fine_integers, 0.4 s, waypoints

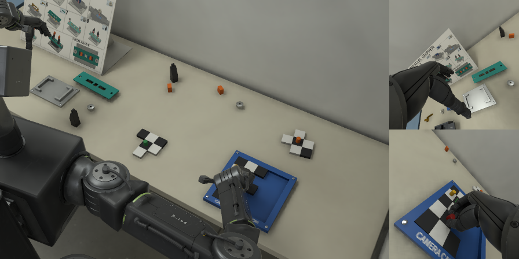R 361 -426 30, 2 0 -100, 100 -6 2, 8, tips 12 28 104, 20 49 105, 5 49 105, -9 36 47, -18 35 43. L 497 274 257, 0 0 -100, -100 0 0, 81, tips 13 10 103, 18 -89 104, 3 -90 105, -11 -90 102, -24 -88 86. Base. Camera -346 -572 1110, 61 24 -75, 37 -93 0
36144,-42573,2982,22746,21469,305,781,1220,2842,10445,1991,4889,10506,534,4878,10523,-853,3571,4679,-1804,3466,4296,49736,27422,25679,22206,-22204,-19,8060,1263,1033,10331,1774,-8903,10426,332,-8952,10525,-1055,-9011,10210,-2368,-8787,8575,0,0,0

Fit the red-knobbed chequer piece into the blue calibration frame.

36217,-42288,3908,22500,21643,237,1772,1205,2228,10448,1965,5521,10505,533,5612,10517,-784,3426,4794,-1737,3372,4398,49737,27436,25669,22209,-22206,-8,8060,1263,1033,10331,1774,-8903,10426,332,-8952,10525,-1055,-9011,10210,-2368,-8787,8575,1,14,9
